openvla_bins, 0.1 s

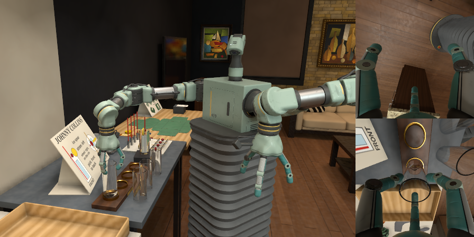R -287 205 1177, -1 96 27, 73 19 -65, 54, tips 0 -35 147, 31 18 147, -30 17 147. L 259 185 851, -1 96 26, -55 -23 80, 142, tips 0 82 147, 71 -41 147, -71 -41 147. Base. Camera 670, 1 -97 -26

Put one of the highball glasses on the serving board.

128 131 129 128 128 128 70 128 128 128 128 128 128 128 128 128 128 128 128 128 128 128 255 128 128 128 128 128 128 128 128 128 128 128 128
